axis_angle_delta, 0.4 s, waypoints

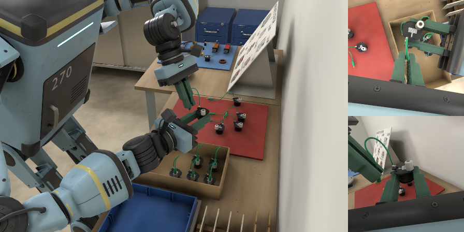R 505 -21 185, 49 87 -1, 87 -49 2, 25. L 462 7 204, 40 -20 -90, -47 -88 -2, 6. Base. Camera 644 -654 667, -26 76 -60, 95 30 -4

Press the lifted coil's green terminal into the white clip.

right position: 0.0 0.0 0.0; rotation: 0.59 0.81 -0.03 0.5; gripper: 0.0
left position: 2.0 -2.1 5.1; rotation: -0.29 -0.63 0.72 14.9; gripper: 0.0
base: 0.0 0.0 0.0
